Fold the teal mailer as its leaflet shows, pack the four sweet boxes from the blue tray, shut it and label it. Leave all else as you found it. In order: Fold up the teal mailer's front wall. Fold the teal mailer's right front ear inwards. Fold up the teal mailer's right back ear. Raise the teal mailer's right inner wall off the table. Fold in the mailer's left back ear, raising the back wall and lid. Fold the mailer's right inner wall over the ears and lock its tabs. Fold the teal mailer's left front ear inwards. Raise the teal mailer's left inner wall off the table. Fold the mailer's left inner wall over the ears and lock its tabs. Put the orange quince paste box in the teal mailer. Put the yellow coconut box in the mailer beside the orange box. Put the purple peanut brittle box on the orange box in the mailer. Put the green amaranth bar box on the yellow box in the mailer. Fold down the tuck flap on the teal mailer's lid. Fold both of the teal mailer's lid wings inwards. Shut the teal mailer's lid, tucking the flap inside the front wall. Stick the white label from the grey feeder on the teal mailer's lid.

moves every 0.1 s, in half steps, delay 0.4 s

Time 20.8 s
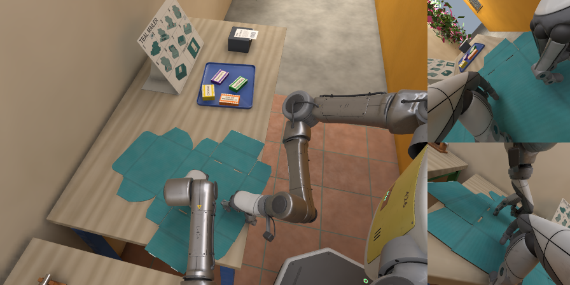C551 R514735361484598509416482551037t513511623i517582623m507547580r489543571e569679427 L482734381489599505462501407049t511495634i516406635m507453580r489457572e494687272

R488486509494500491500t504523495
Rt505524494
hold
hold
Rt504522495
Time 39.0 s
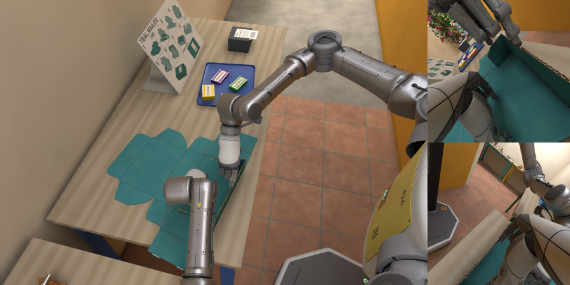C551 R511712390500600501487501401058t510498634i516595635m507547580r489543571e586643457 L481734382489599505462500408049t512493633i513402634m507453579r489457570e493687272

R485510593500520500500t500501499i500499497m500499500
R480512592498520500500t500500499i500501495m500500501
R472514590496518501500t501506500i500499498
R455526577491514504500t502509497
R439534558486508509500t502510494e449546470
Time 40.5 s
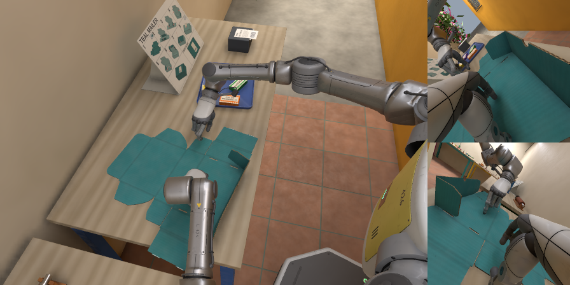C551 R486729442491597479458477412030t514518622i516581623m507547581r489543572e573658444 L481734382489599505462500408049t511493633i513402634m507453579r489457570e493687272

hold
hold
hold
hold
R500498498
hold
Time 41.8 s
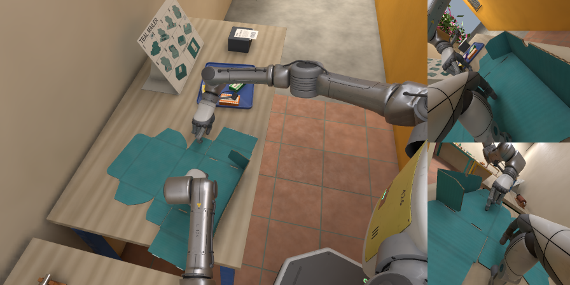C551 R486732442490597480458478412028t515520622i517581623m507547580r489543571e572660442 L481734382489599505462500408049t511493633i513402634m507453579r489457570e493687272

R494500479
R494500479
R494502483
R495500487t501507500
R496498489502498500500t502509500
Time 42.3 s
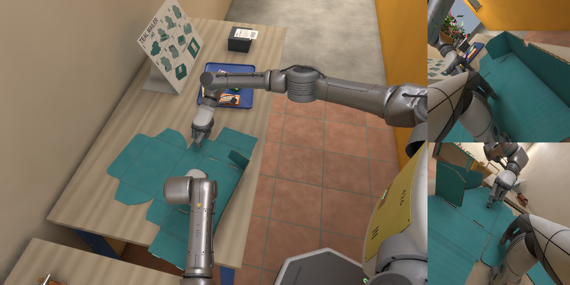C551 R485736440491598480457478412030t514518622i517581623m507547580r489543571e570662440 L481734382489599505462500408049t511493633i513402634m507453579r489457570e493687272

R496496489504498499500t502511500
R496492489506500499500t502512500
R493486487507500496500t503514499e497482505
R493482485511498494500t503516498
R494480483515498493500t503517498
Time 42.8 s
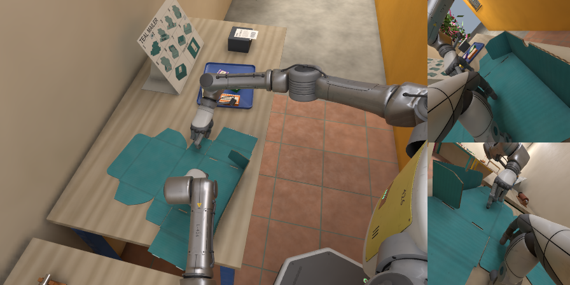C551 R484735439492598482457480412036t513512622i517581623m507547580r489543571e571662441 L482734382489599505462500408050t511494633i513403634m507453579r489457570e493687272

R494480481517498492500t503518498
R494484481513498495500t503518497
Rt504519497
R495498487t504520496
hold
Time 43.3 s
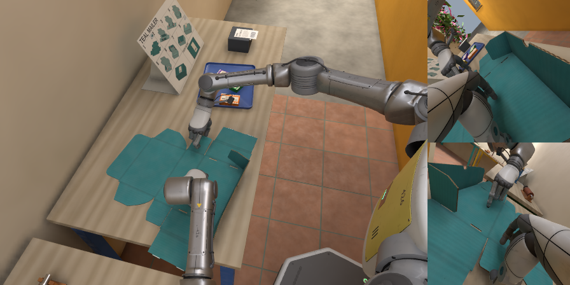C551 R484732438497600493456493410034t514514623i517581623m507547580r489543571e572657444 L482734382489599505462500407050t511494633i513403634m507453579r489457570e493687272

Rt504520496
Rt504520496
hold
R494498481502500498500
R490490473511498494500
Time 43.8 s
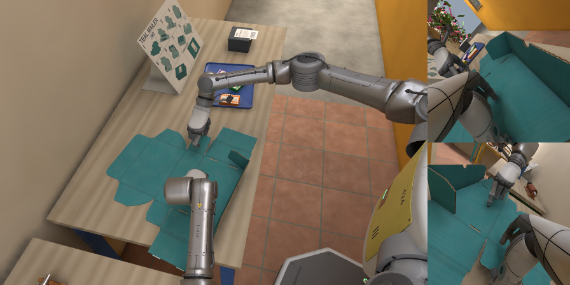C551 R483730438498600498456497410032t514516623i517582623m507547580r489543571e573654445 L482734382489599505462500407050t511495633i513404635m507453579r489457570e493687271

R487484466518498490500
R484482461520498490500
R484486461520498490500t503518496
R484492461520498490500
R487494468514498491500
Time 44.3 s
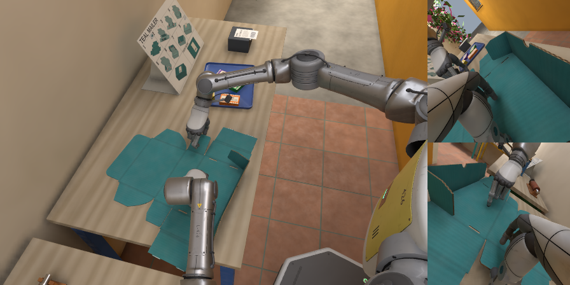C551 R483727436503600506456507410032t514517622i517581623m507547580r489543571e571651445 L482734381489599505462501407051t511496633i513405635m507453579r489457570e494687271

R494490479503498495500t503517498
R501488496488500502500e505496505
R511486514475500509500t502510500
R517492531470500514500t501504501
R522510545468500515500t499492503
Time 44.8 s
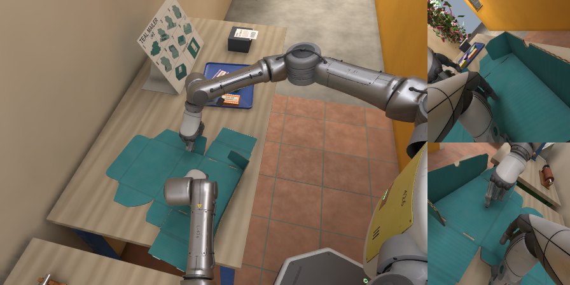C551 R480722430510597522458524412025t516524619i517582623m507547580r489543571e566644442 L482734381489599505462501407051t511495633i513404635m507453579r489457570e494687272

R522530546468500515500t498488503
R518540539468500515500t498489502
R514546528470500512500
R508554517472500512500
R503550505476500511500
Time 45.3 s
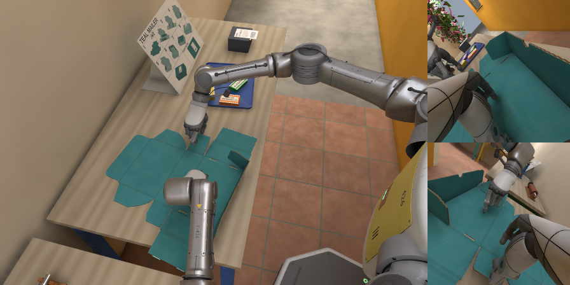C551 R483723437498600496457496410022t516526621i517582623m507547580r489543571e574651447 L482734381489599505462500407051t511495633i513404635m507453579r489457570e494687271

R504530499487500507500t500499500
R504510497
hold
hold
hold
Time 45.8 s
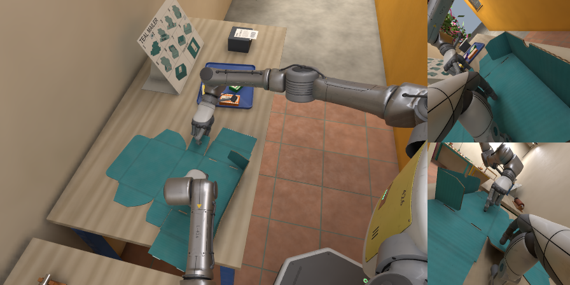C551 R485734441487596474459471414028t515520622i517582623m507547580r489543571e568661438 L482734381489599505462501407051t511496633i513404635m507453579r489457570e494687271

hold
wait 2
R492500483504500497500
R482500471507500496500
R478498472509498496500
R481490477511500496500
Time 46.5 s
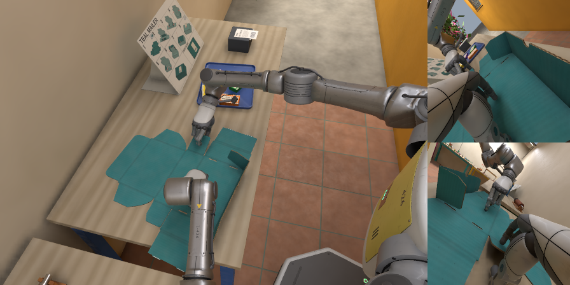C551 R485734441487596474459471414029t515520622i517582623m507547580r489543571e567662437 L482734381489599505462501407051t511496633i513404635m507453579r489457570e494687271

R484474475513500493500
R488462474513500493500
R484460464517500492500
R480468453521500492500e491462506
R474478444519500492500
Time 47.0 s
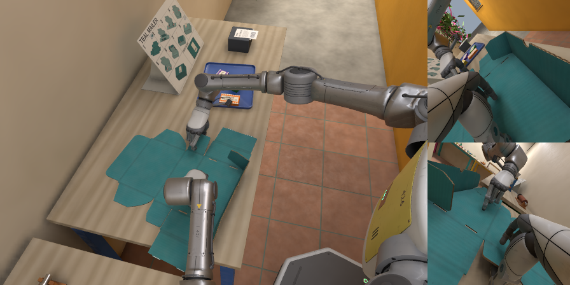C551 R480733435491598482458480411029t515520622i517582623m507547580r489543571e566661437 L482734381489599505462501407051t511495633i513404635m507453579r489457570e494687272

R473488440515500493500t500501500
R473502440
R474514444
R478526452
R482532461
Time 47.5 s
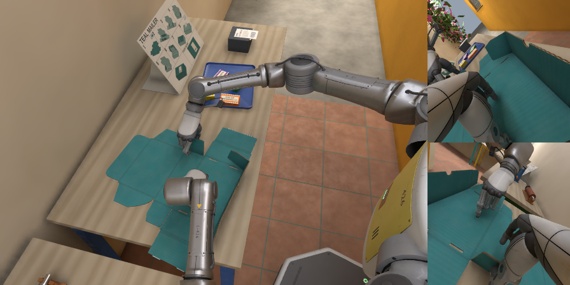C551 R475725424499600498458498409030t514519622i517582623m507547580r489543571e566652440 L482734381489599505462501407051t511496633i513404635m507453579r489457570e494687271

R488532472t501502499
R492528481
R496518493
R502502500t500501500
R508476511e510478518
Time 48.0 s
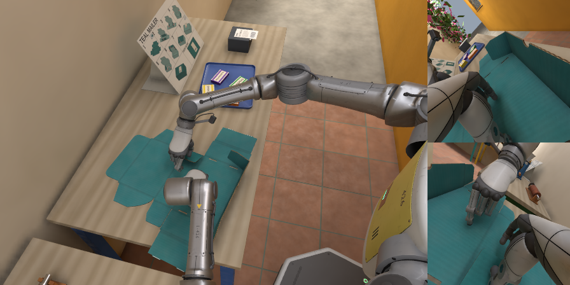C551 R469730411500600500458500409029t514519622i517582623m507547580r489543571e560655432 L482734381489599505462501407051t511495633i513404635m507453579r489457570e494687272

R518452519
R534434526t500500501
R548430527
R564440532t500499500
R575458537t500499500
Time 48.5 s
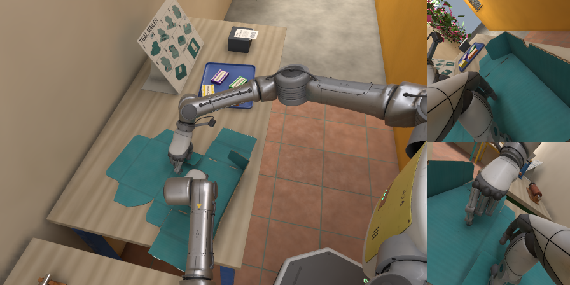C551 R469730410500600500458500409027t515521622i517582623m507547580r489543571e559655431 L482734381489599505462501407051t511495633i513404635m507453579r489457570e494687272

R580480551e575482558
R578498561e567488547
R575508566e565492539
R576510568498500498500
R574516570492500502500
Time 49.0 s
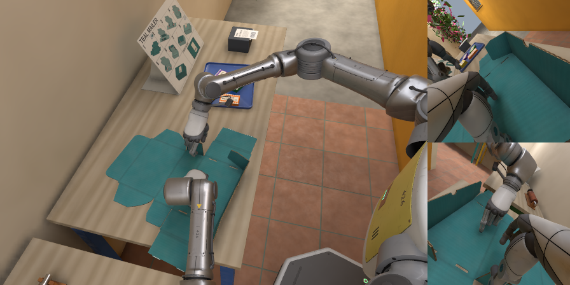C551 R485715419499600500458500409028t515520622i517582623m507547580r489543571e575645449 L482734381489599505462501407051t511495633i513404635m507453579r489457570e494687272

R572522571485500505500
R566528570479500508500
R558532563477500509500e549536508
R545540550481500508500e525538501
R529546533487500505500e509538494
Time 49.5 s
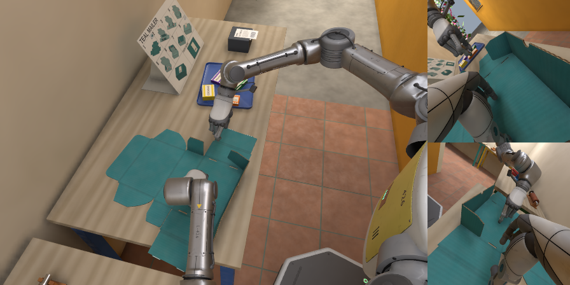C551 R506717437498600496458496410028t515520622i517582623m507547580r489543571e596644461 L482734381489599505462501407051t511496633i513404635m507453579r489457570e494687271

R513546516492500502500e496534491
R503540504e488524490
R500522498e491514494
R500508498
hold
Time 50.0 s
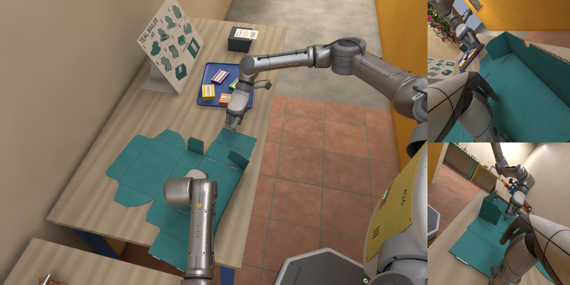C551 R519728450490597479459477412028t515520622i517582623m507547580r489543571e608655463 L482734381489599505462501407051t511496633i513405635m507453579r489457570e494687271

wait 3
R498500500
R496500499
hold
hold
R500500500
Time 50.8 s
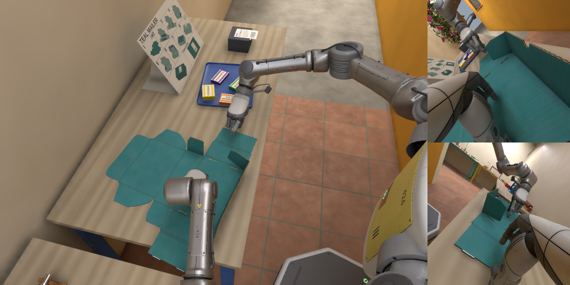C551 R519731450490597479459477412028t515520622i517582623m507547580r489543571e608657462 L482734381489599505462501407051t511496633i513404635m507453579r489457570e494687271

hold
R500508498
R496522493
R494526491
R494516491
R493506487
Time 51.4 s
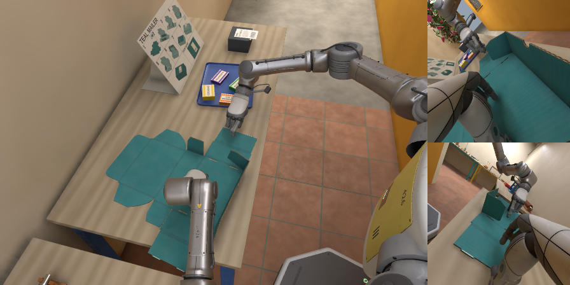C551 R518732450490597479459477412028t515520622i517582623m507547580r489543571e607657462 L482734381489599505462501407051t511496633i513404635m507453579r489457570e494687271

R492502479
R492502479
R492502483
R493502487500500500500t501507500
R494500491502500500500t502509500
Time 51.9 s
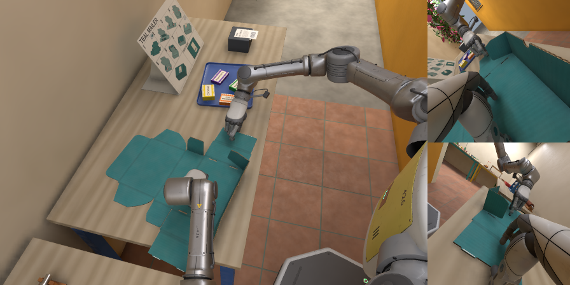C551 R517736448490597480458477412030t514518622i517582623m507547580r489543571e606660461 L482734381489599505462501407051t511496633i513404635m507453579r489457570e494687271

R494498491504498497500t502511500
R494494489505498497500t502513500
R493488487507498496500t502514499
R491482488511498496500t503516498e491474504
R490478484515498495500t503517498e489466506
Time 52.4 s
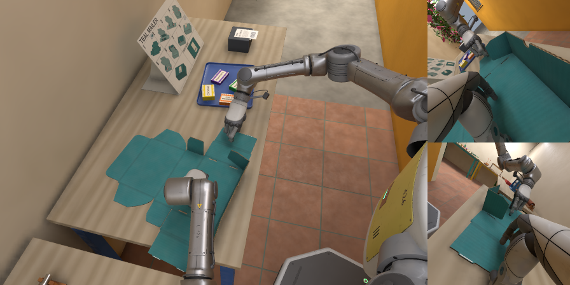C551 R516735446491598482458480412036t513513622i517582623m507547580r489543571e606659461 L482734381489599505462501407051t511496633i513405635m507453579r489457570e494687271

R490476482517500492500t503518497
R490482482513500493500t504519497
Rt504520496
Rt504521496
Rt504522496
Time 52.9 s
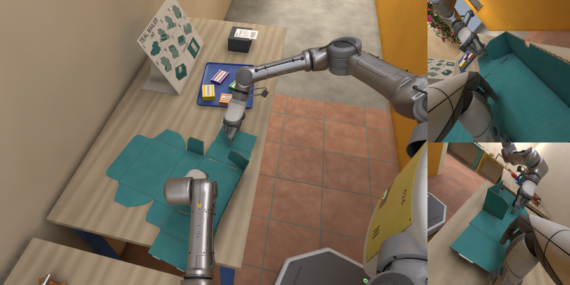C551 R516732446496600493457492410035t513513623i517582623m507547580r489543571e605653463 L482734381489599505462501407051t511496633i513405635m507453579r489457570e494687271

Rt504522496
R492496483504498497500
R489486476513498493500t504521495
R485480468519498492500
R484480464520498490500
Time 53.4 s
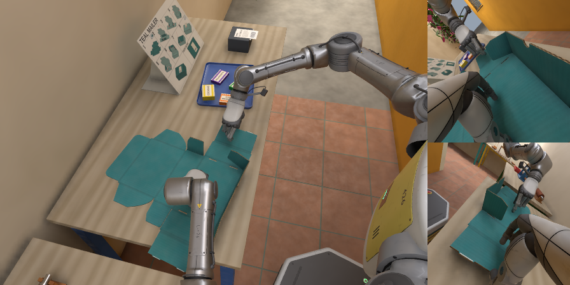C551 R516730445499600498456497410034t514514623i517582623m507547580r489543571e605650463 L482734381489599505462501407051t511497633i513405635m507453579r489457570e494687271

R482484463520498490500
R482490461520498490500
R485490468513498493500t503518498
R492488481502498498500e489490496
R502488500488498502500t502513500e511496504
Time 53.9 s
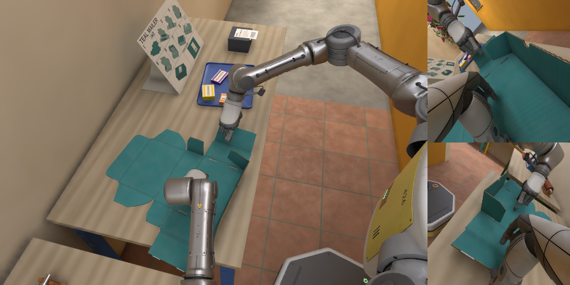C551 R514725442506599513457515411032t514516621i517582623m507547580r489543571e601643463 L482734381489599505462501407051t511496633i513405635m507453579r489457570e494687271

R512484516475498509500t501508500e529506510
R517492531470500512500t500500501
R522512545468500515500t498490502
R522534546468500515500t498488502
R519544543468500513500
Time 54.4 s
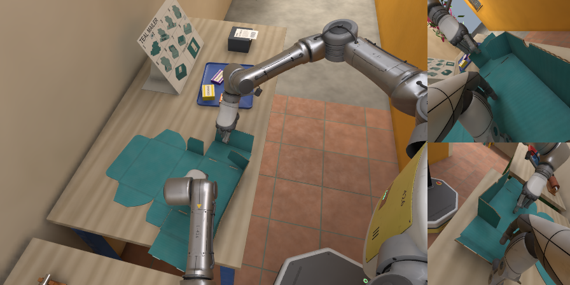C551 R512720438507598516458518411017t517532620i517582623m507547580r489543571e597638462 L482734381489599505462501407051t511495633i513404635m507453579r489457570e494687272

R512552530468500513500t499495501
R507560515470500514500
R503550505478500511500
R500524500489500504500
hold
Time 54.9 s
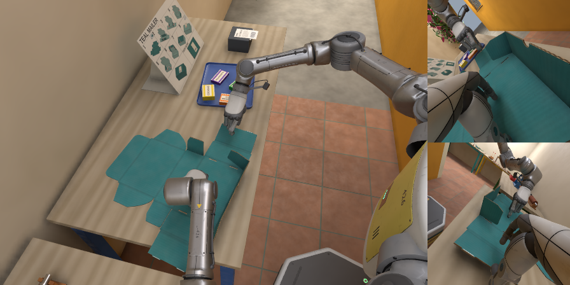C551 R517728449493598484458482411028t515521622i517582623m507547580r489543571e607653463 L482734381489599505462501407051t511496633i513404635m507453579r489457570e494687271

hold
hold
R493502487502500500500
R487502476506500499500t500502500i500499500e492490502
R486498474508500498500i500498500
